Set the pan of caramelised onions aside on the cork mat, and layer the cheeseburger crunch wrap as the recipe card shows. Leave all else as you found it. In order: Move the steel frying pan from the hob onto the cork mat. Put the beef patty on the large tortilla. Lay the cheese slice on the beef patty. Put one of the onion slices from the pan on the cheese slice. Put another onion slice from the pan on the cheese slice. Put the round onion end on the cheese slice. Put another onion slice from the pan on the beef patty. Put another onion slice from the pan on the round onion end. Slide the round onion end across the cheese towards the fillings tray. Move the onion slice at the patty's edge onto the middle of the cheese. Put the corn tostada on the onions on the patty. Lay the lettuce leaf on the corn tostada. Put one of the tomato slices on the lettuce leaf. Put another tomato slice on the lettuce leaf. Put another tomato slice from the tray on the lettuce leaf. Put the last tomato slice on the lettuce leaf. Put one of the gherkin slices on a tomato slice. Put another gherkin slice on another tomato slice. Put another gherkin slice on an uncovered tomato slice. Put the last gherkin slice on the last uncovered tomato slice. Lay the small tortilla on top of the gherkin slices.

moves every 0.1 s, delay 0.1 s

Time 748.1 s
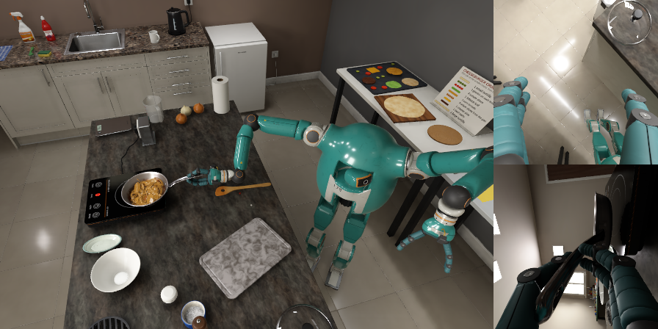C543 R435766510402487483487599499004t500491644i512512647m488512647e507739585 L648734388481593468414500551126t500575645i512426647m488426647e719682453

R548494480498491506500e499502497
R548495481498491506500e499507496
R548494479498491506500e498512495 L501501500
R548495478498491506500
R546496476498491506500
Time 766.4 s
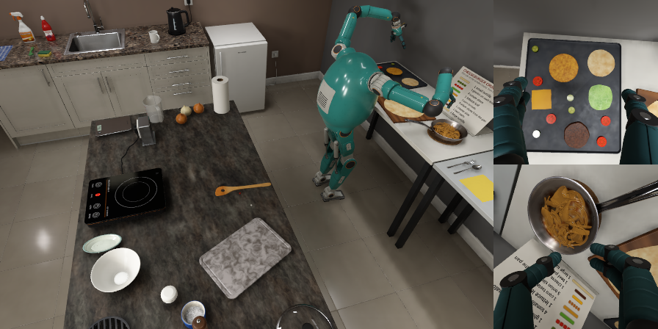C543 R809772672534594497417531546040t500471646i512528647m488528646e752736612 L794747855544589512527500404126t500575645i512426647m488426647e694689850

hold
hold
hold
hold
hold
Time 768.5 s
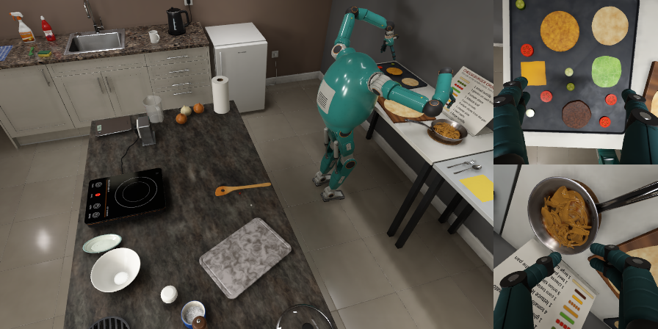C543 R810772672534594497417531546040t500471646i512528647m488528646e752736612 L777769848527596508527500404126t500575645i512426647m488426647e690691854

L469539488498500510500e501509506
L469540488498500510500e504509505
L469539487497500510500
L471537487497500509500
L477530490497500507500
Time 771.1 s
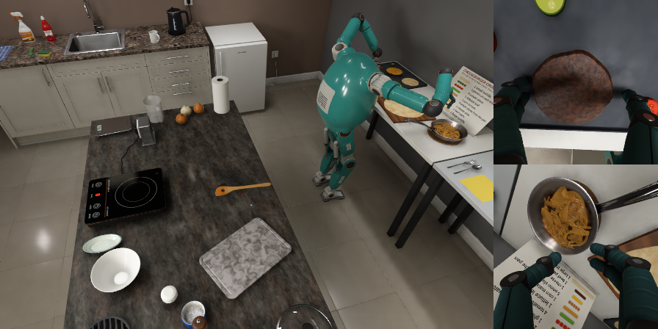C543 R809772672533594497417531546040t500471646i512528647m488528646e752736612 L751816836500600501527501404126t500573644i512429645m488429645e704702854

Lt500487501i500515501m500516501
Lt500487501i500515501m500515501
L498506501500500500500i500515501m500516501
Lt500490502i500516502m500516502
Lt500498502i500504501m500516500
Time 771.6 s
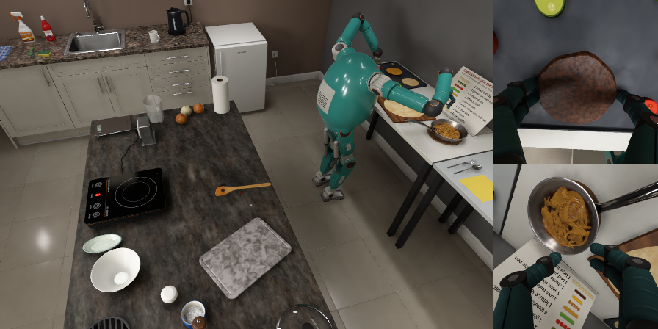C543 R810772672534594497417531546040t500471646i512528647m488528646e752736612 L751816836500600501527501404106t500565644i512442645m488441645e704702854

Lt500497503i500506502m500506502
Lt500492503i500508502m500508502
Lt500488503i500511502m500509502
hold
Lt500487502i500513501m500512501
hold
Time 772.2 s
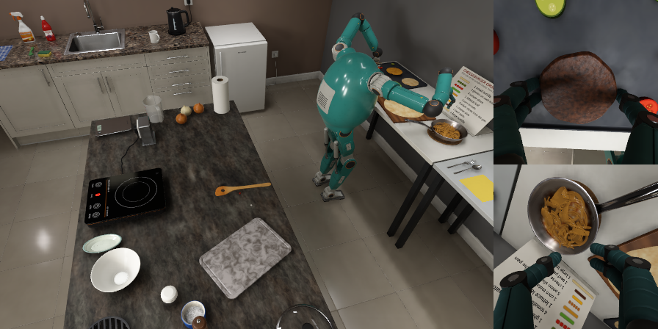C543 R809772672533594497417531546040t500471646i512528647m488528646e752736612 L751816836500600501527501404102t500563646i512444646m488444646e704702854

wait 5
L499506500t500487501i500513501m500513501
L499503500
L498498501
L498491501
L500482500
L500473499
L500469499
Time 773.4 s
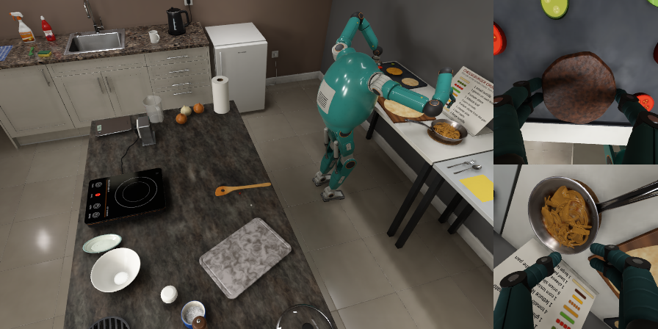C543 R810771672534594497417531546040t500471646i512528647m488528646e752736612 L750812836500600501527501404098t500562645i512447647m488447646e701700855

L500470500
L499475500
L499486500
L500496500
hold
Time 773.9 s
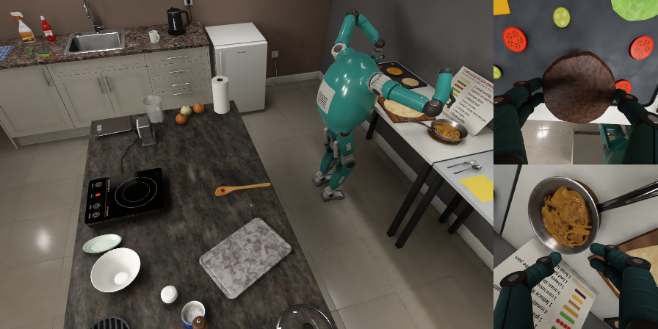C543 R810772672534594497417531546040t500471646i512528647m488528646e752736612 L750798836500600501527501404097t500562645i512448647m488448646e693696856

hold
hold
hold
Lt500487501i500509500m500509500
L500501500
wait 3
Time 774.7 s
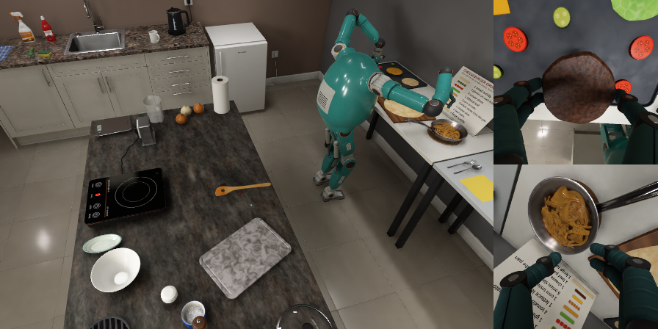C543 R810772672534594497417531546040t500471646i512528647m488528646e752736612 L750798836500600501527501404097t500561645i512448647m488448646e693696856

B500498497
B499494488
B497488474
B495482461
B494477450
B493473441
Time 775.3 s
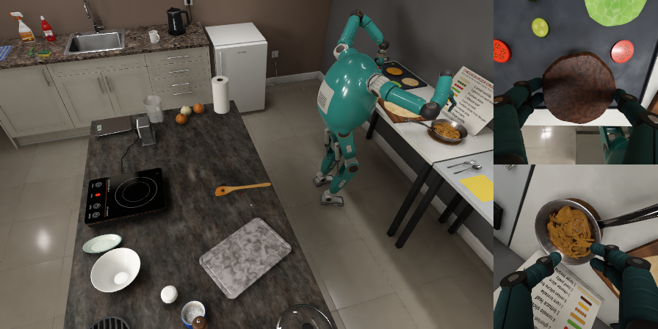C543 R805772659533594494420531552040t500471646i512528647m488528646e744736603 L758798827500600501520501402096t500561645i512448647m488448646e702696850

B492470433
B491468428
B491467427
B491466427
B491468431
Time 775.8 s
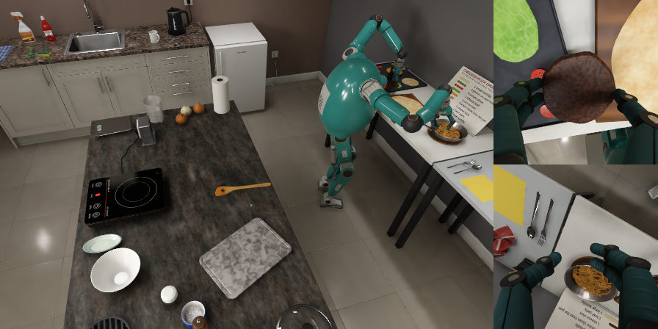C543 R777772608530594485438531572040t500471646i512528647m488528646e698736570 L779798783500600501492501400096t500561645i512448647m488448646e735696818

B492471436
B493474443
B494479453
B496484464
B498490478
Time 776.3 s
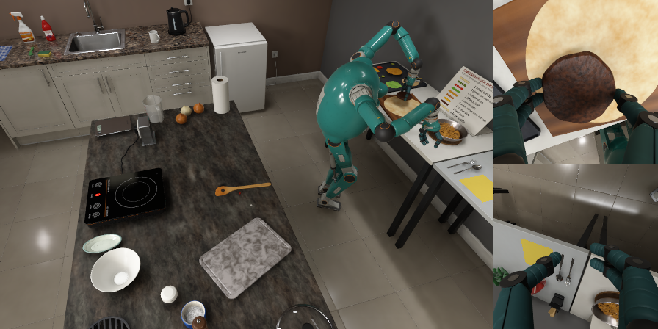C543 R746772576527594479455531584040t500471646i512528647m488528646e663736557 L786798746500600501470501405096t500561645i512448647m488448646e750696792

B499496491
hold
hold
hold
hold
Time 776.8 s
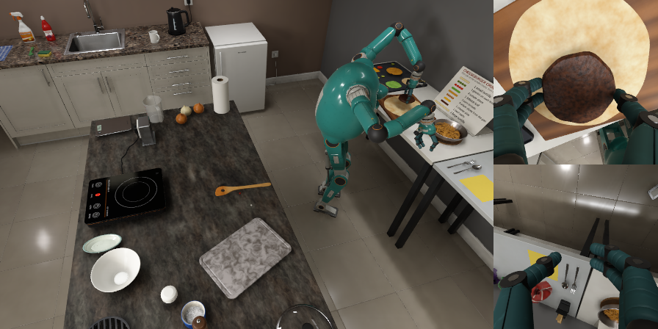C543 R742772573526594478458531585040t500471646i512528647m488528646e661736556 L787798742500600501467501405096t500561645i512448647m488448646e751696790

L501511496
L503523495
L503526496
L502522497
L501517499
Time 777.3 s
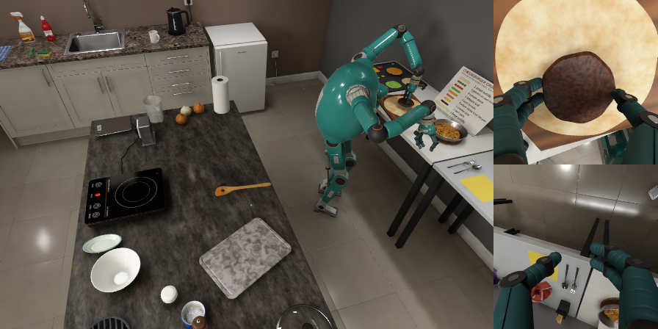C543 R742772573526594478458531585040t500471646i512528647m488528646e661736556 L788806740500600501467501405096t500561645i512448647m488448646e755698785

L500512500
hold
L500501500
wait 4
L500499501
hold
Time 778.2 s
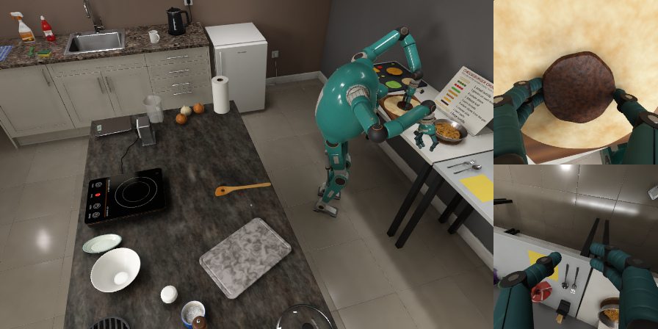C543 R742772573526594478458531585040t500471646i512528647m488528646e661736556 L788811740500600501467501405096t500561645i512448647m488448646e758700782

L500499500
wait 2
Lt500494501i500504500m500504500
Lt500501500i500500501m500500501
Lt500502500i500498500m500498500
Lt500503500i500497500m500497500
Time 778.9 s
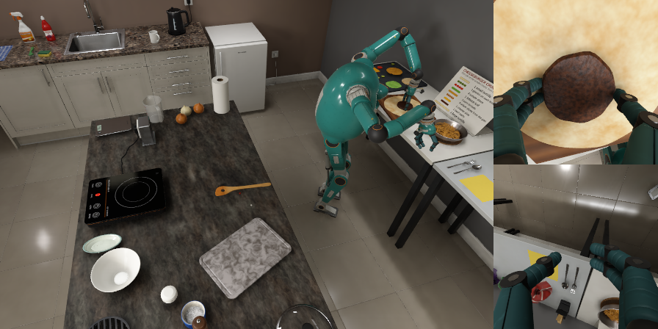C543 R742772573526594478458531585040t500471646i512528647m488528646e661736556 L788811740500600501467501405097t500561645i512447647m488447646e758699783

Lt500503500i500496500m500496500
Lt500506500i500491500m500491500
Lt500507500i500487500m500487500
Lt500504500
hold
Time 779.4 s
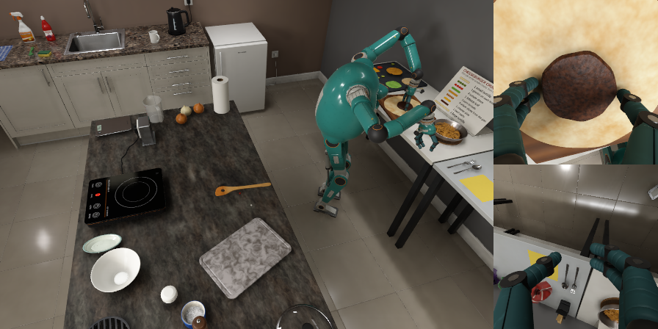C543 R742772573526594478458531585040t500471646i512528647m488528646e661736556 L788811740500600501467501405117t500570645i512435647m488436647e758699783

hold
Lt500499500
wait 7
L500495500
L500486500
L500478500
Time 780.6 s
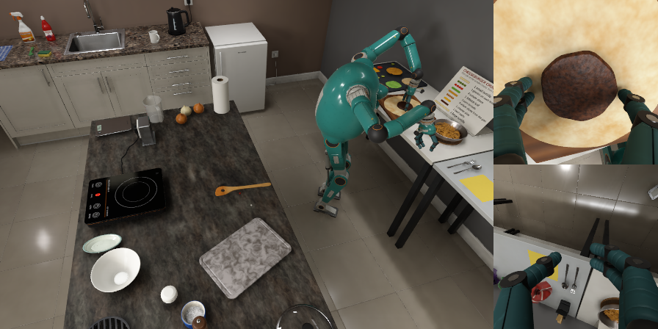C543 R742772573526594478458531585040t500471646i512528647m488528646e661736556 L788809740500600501467501405120t500569645i512432647m488432647e756698784

L500473500
L500469500
L499464500
L499465500
L500472500
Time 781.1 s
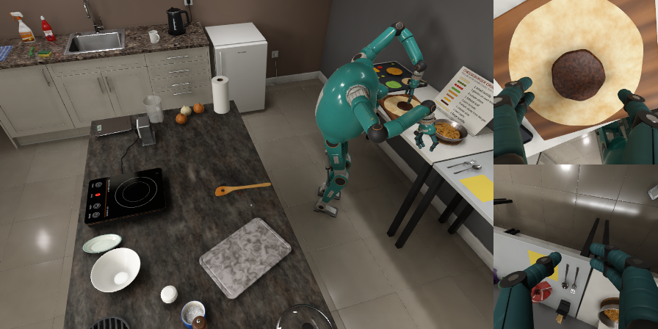C543 R742772573526594478458531585040t500471646i512528647m488528646e661736556 L788792740501600500467501405120t500569645i512432647m488432647e749693791

L500482500
hold
hold
hold
hold
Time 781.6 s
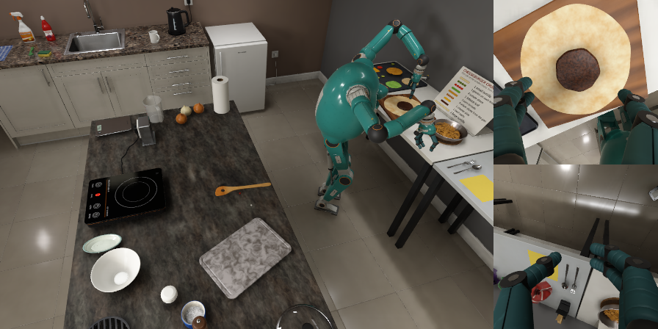C543 R742772573526594478458531585040t500471646i512528647m488528646e661736556 L788786740500600501467501405120t500569645i512432647m488432647e748692792

hold
B500503504
B501508511
B502514519
B502519526
B503523532
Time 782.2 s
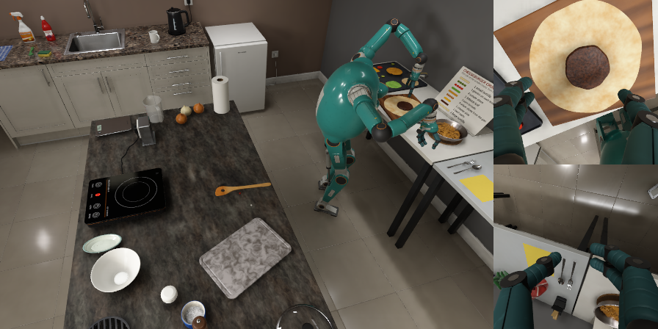C543 R751772581527594480453531583040t500471646i512528647m488528646e671736561 L788786751500600501472501404120t500569645i512432647m488432647e745692800

B503527538
B503530543
B503533546
L500500501 B503535548
B503536549
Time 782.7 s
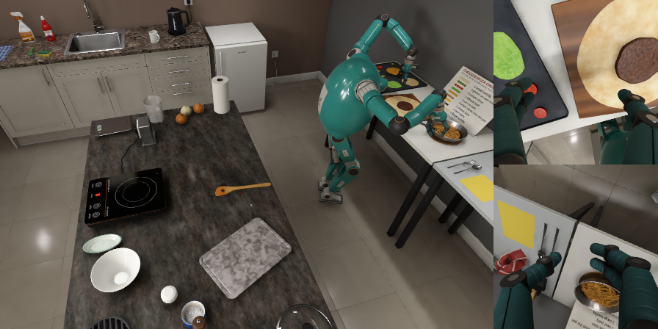C543 R775772611530594484440531574040t500471646i512528647m488528646e700736578 L784786785500600501489501401120t500569645i512432647m488432647e733692826

B503536550
B503534548
B503532546
B503530543
B503527538
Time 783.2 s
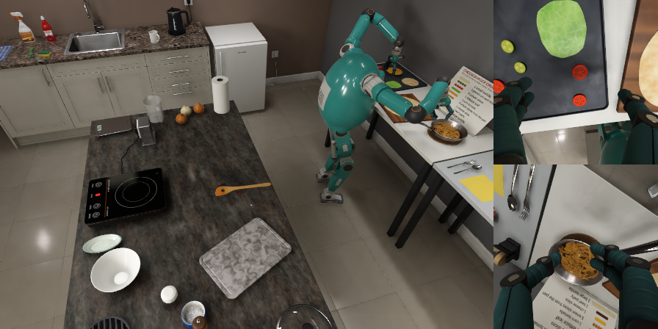C543 R796772648532594490428531562040t500471646i512528647m488528646e728736601 L773786820500600501507501400120t500569645i512432647m488432647e715692852

B503523532
B502518526
B502513519
B501508511
hold
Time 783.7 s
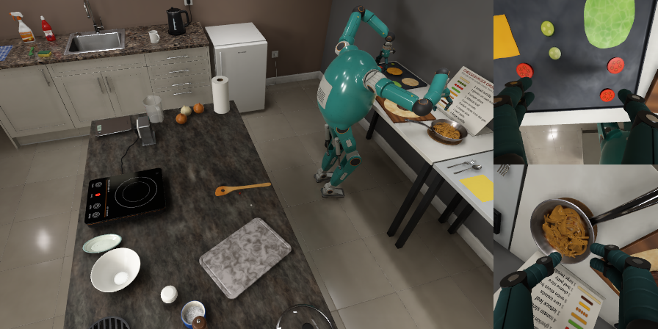C543 R803772668533594493422531555040t500471646i512528647m488528646e740736615 L765786837500600501516501401120t500569645i512432647m488432647e705692863

hold
hold
hold
hold
hold
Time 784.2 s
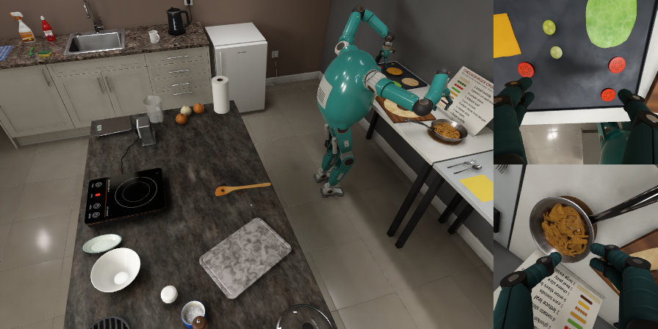C543 R803772667533594493422531555040t500471646i512528647m488528646e740736615 L765786837500600501516501401120t500569645i512432647m488432647e705692863

hold
L500498503
L501496507501499499500
L501495512502497498500
L501493517502497498500e491497502
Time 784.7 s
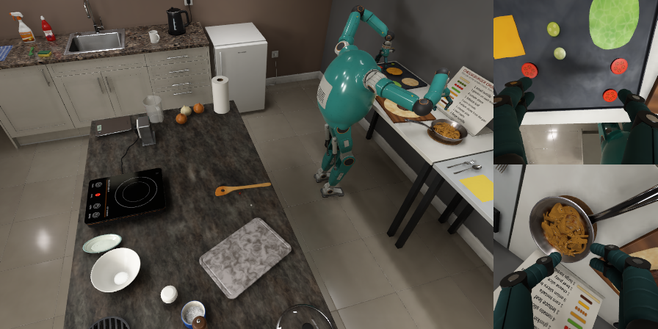C543 R803772668533594493422531555040t500471646i512528647m488528646e740736615 L765785839501600502517502402120t500569645i512432647m488432647e704692864

L501490521502496498500e489496503
L501489524503495497500e486497505
L499489528503495497500e484499506
L498486531503494496500e480499505
L497488533503494496500e481501506
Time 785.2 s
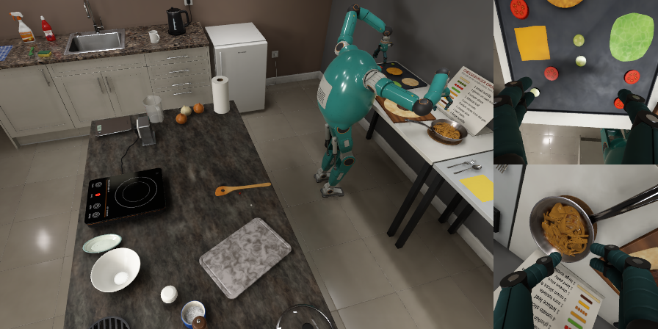C543 R804771668533594493423531555040t500471646i512528647m488528646e740736615 L765778854507599507527505404120t500569645i512432647m488432647e694691867

L495490533502493497500e481506509
L494487533502493497500e478506509
L492491534501493497500e481507508
L491495533500493498500e481511510
L491497530500493498500e482513510
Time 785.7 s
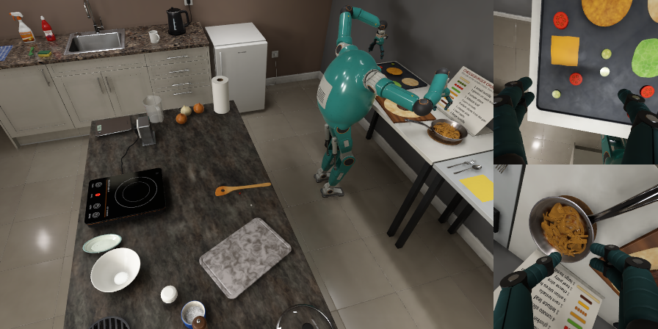C543 R803772668533594493422531555040t500471646i512528647m488528646e740736615 L762774871511599510539505408120t500569645i512432647m488432647e685694871

L491501527499494498500e485515510
L492505524498495499500e487519511
L493507520498496499500e490517509
L495511516498497500500e495520509
L498512512497498501500e498522510
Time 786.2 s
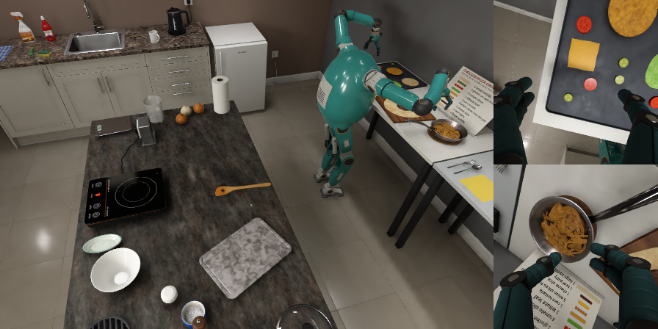C543 R803772668533594493423531555040t500471646i512528647m488528646e740736615 L758776885513599507548500412120t500569645i512432647m488432647e677706878

L500516508497499502500
L502516505497500502500e504521509
L504516502497501502500e507517508
L507515499497502502500e510516506
L509513496498503502500e513517506
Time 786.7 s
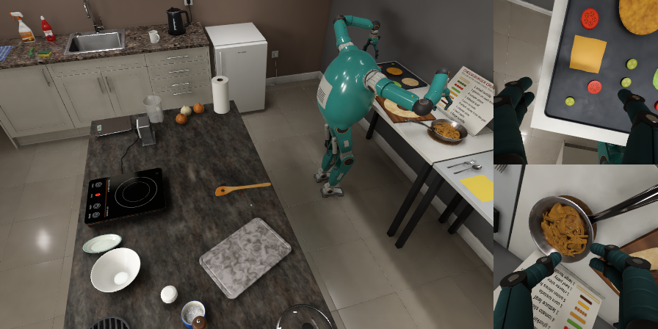C543 R803771668533594493423531555040t500471646i512528647m488528646e740736615 L759785887509600501547496412120t500569645i512432647m488432647e680717883

L509515494498504503500e515516505
L510511494499504503500e515510503
L510511492500504503500e515510502
Re501500500 L510507493500504502500e514508501
L509505494500504502500e513505500
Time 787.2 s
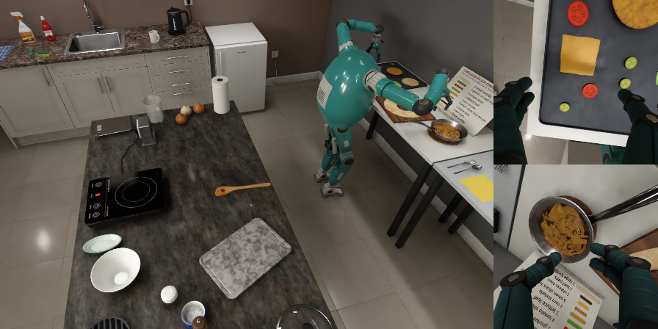C543 R803772668533594493422531555040t500471646i512528647m488528646e740736615 L765791883504600498540497409120t500569645i512432647m488432647e688724884

L508503494501503502500e514502499
L507505494501503502500
L506503496501503502500
L504503497
L503500498500501500500
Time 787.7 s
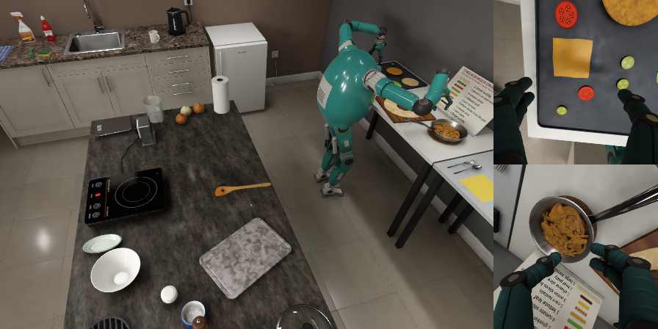C543 R804772668533594493422531555040t500471646i512528647m488528646e740736615 L768793880500600500536500407120t500569645i512432647m488432647e694726884

L501500499500501500500
hold
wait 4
L500500499
hold
hold
